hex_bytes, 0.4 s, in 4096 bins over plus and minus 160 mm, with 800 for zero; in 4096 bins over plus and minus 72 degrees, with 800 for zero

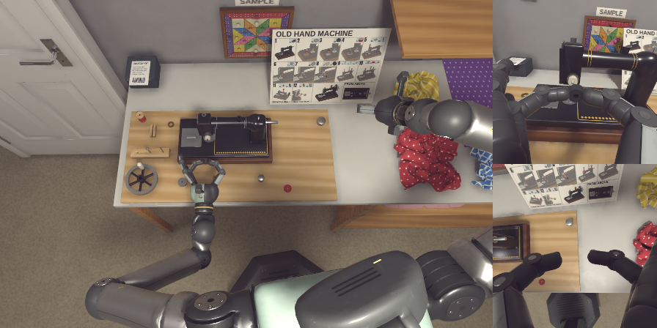R 355 822 466, -9 82 56, 100 9 3, 28, tips 0 -24 129, 23 99 133, 0 22 131, -23 101 131. L -143 1019 385, 0 -7 100, 100 0 0, 12, tips 0 17 129, 23 -78 145, 0 -13 130, -23 -86 142. Base. Camera 1199, -1 94 34, 100 1 0

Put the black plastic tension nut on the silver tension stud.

802801804800800800C6C8008008008008008008008008008008008006507D9A6A808800800FFF800800800800800800800800800800800800800800800
